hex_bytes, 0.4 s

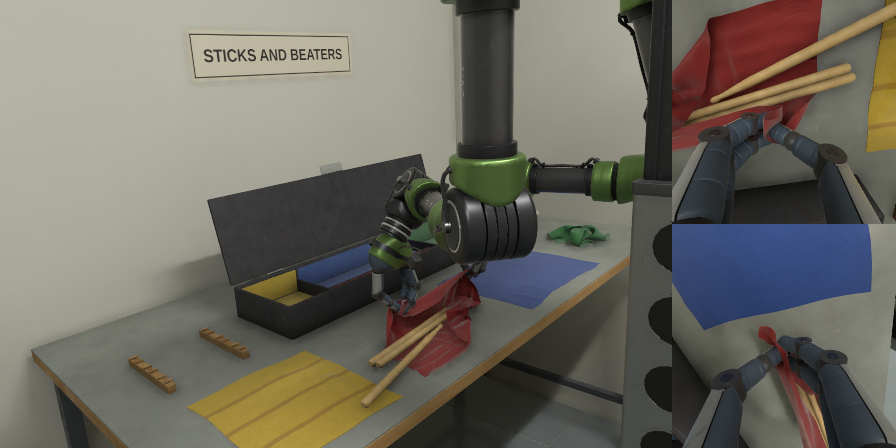R 279 423 1176, 0 100 0, 56 0 -83, 0, tips 0 -7 145, 12 3 147, -12 2 146. L 81 420 990, 0 100 0, -89 0 -45, 0, tips 0 -7 139, 12 -15 144, -12 -15 145. Base. Camera 1295, -2 24 97, 100 8 0

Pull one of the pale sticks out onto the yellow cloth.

7F281970C80180183BFFF8008008008008008008008008007F87B57A3801805853FFF800800800800800800800800800800800800
